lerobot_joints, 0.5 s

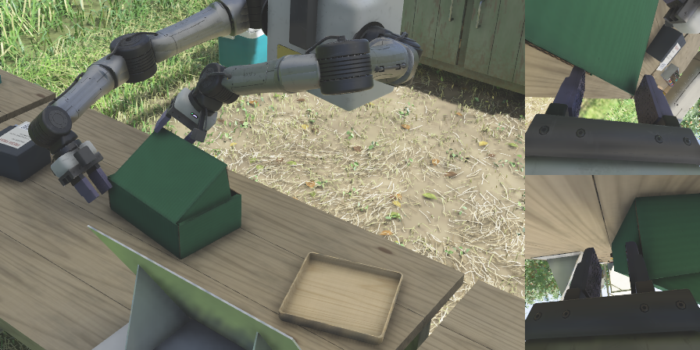R joints 80 12 -85 39 126 -78 -86, 680 -52 868, -18 68 -71, -97 -26 0, 32. L joints 113 25 -117 118 65 -38 -26, 495 -16 958, 42 -49 -77, 55 -54 64, 61. Torso joints 230. Base. Camera 1420 1267 1846, -58 -62 -54, -74 68 1
{"right_j1.pos": 80.1, "right_j2.pos": 12.4, "right_j3.pos": -84.6, "right_j4.pos": 38.6, "right_j5.pos": 126.3, "right_j6.pos": -78.3, "right_j7.pos": -86.1, "right_grip.pos": 34, "left_j1.pos": 113.4, "left_j2.pos": 24.7, "left_j3.pos": -116.7, "left_j4.pos": 117.9, "left_j5.pos": 64.9, "left_j6.pos": -38.4, "left_j7.pos": -26.2, "left_grip.pos": 65, "t1.pos": 230.4, "forward.pos": 0.0, "left.pos": 0.0, "turn_left.pos": 0.0}

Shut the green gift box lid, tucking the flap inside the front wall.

{"right_j1.pos": 80.0, "right_j2.pos": 12.4, "right_j3.pos": -84.6, "right_j4.pos": 38.7, "right_j5.pos": 126.3, "right_j6.pos": -78.3, "right_j7.pos": -86.2, "right_grip.pos": 34, "left_j1.pos": 110.1, "left_j2.pos": 25.0, "left_j3.pos": -116.5, "left_j4.pos": 122.3, "left_j5.pos": 50.1, "left_j6.pos": -43.1, "left_j7.pos": -16.9, "left_grip.pos": 64, "t1.pos": 231.2, "forward.pos": -0.1, "left.pos": 0.0, "turn_left.pos": 0.0}
